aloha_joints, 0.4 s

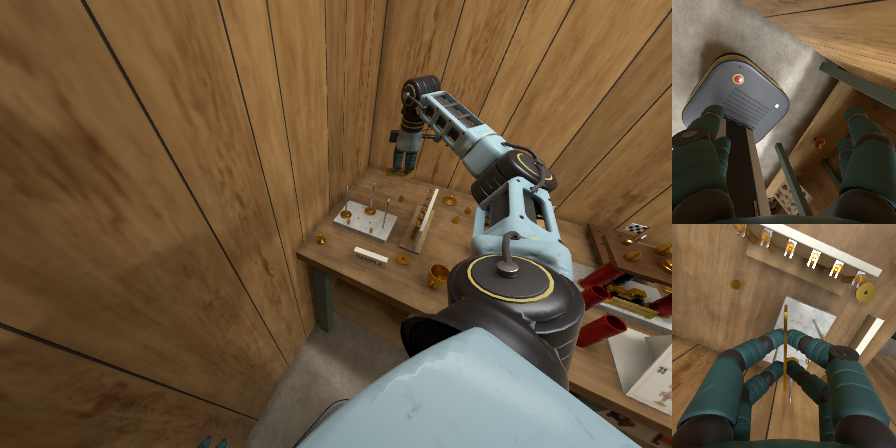R joints 66 78 -47 65 -106 101 32, 440 -622 998, 5 -7 -100, -65 75 -9, 0, tips 19 -5 131, 19 8 131, -19 8 131, -19 -6 131. L joints -42 12 0 132 -150 81 -40, 240 173 708, 11 -38 -92, 67 -65 35, 112, tips 19 66 131, 19 -66 131, -19 -66 131, -19 66 131. Torso joints 671. Base. Head -42 45. Camera 114 -52 1374, 53 -47 -71, -67 -74 0
[-0.732, 0.203, 0.003, 2.309, -2.619, 1.407, -0.703, 1.00, 0.019, 0.066, 0.131, 0.019, -0.066, 0.131, -0.019, -0.066, 0.131, -0.019, 0.066, 0.131, 1.145, 1.358, -0.821, 1.139, -1.848, 1.757, 0.564, 0.00, 0.019, -0.005, 0.131, 0.019, 0.008, 0.131, -0.019, 0.008, 0.131, -0.019, -0.006, 0.131, 0.671, 0.000, 0.000, 0.000, -0.731, 0.784]

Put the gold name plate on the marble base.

[-0.729, 0.201, -0.003, 2.309, -2.627, 1.410, -0.699, 1.00, 0.019, 0.066, 0.131, 0.019, -0.066, 0.131, -0.019, -0.066, 0.131, -0.019, 0.066, 0.131, 1.146, 1.355, -0.822, 1.128, -1.850, 1.754, 0.557, 0.00, 0.019, 0.005, 0.126, 0.019, -0.008, 0.123, -0.019, -0.010, 0.122, -0.019, 0.009, 0.122, 0.671, -0.003, 0.033, 0.074, -0.732, 0.783]
